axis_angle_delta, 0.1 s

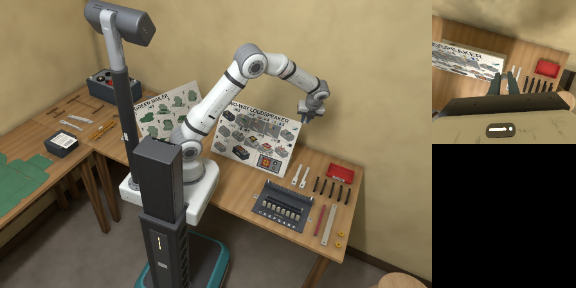R 486 -417 1115, 31 8 -95, 24 -97 0, 15. Base. Camera -759 -396 2012, 70 23 -68, 36 -93 5

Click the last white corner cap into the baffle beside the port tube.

gripper: 0.0
base: -4.3 -0.1 2.3
